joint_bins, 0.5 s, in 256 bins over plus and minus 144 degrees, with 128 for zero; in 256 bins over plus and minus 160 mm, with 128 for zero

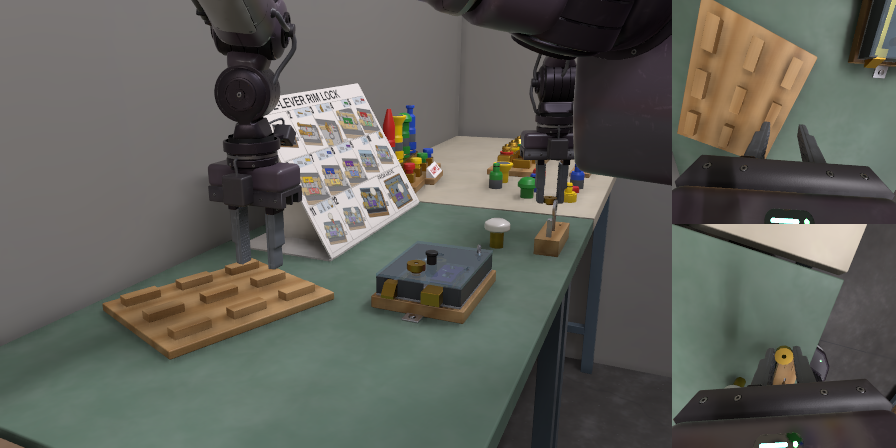R joints 107 68 -119 113 -75 0 0, 413 -326 920, 0 0 -100, -73 -68 0, 25. L joints 113 59 -124 109 -73 7 69, 446 296 943, 0 -1 -100, -93 -37 0, 39. Torso joints 750. Base. Camera -214 708 1208, 74 -61 -28, -64 -77 -2

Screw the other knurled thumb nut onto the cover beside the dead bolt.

132 120 128 136 128 130 114 0 128 128 128 128 128 128 128 90 126 128 128 128
